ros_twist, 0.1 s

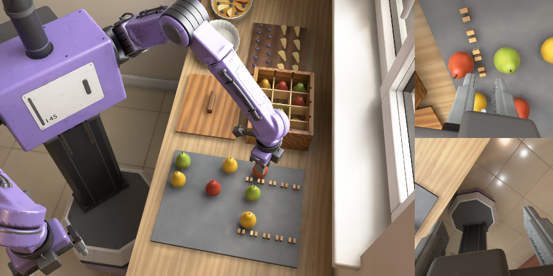R 553 -207 400, 0 0 -100, 0 -100 0, 94. L 531 380 142, 0 1 -100, 30 -95 -1, 23. Base. Camera 929 -111 1205, -45 33 -83, 60 80 -1

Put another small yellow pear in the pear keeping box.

right_twist: {linear: {x: 0.000, y: 0.000, z: 0.000}, angular: {x: 0.00, y: 0.00, z: 0.00}}
right_gripper: {position: 0.094}
left_twist: {linear: {x: 0.153, y: -0.226, z: -0.037}, angular: {x: -0.05, y: -0.01, z: -0.57}}
left_gripper: {position: 0.023}
cmd_vel: {linear: {x: 0.000, y: 0.000}, angular: {z: 0.00}}
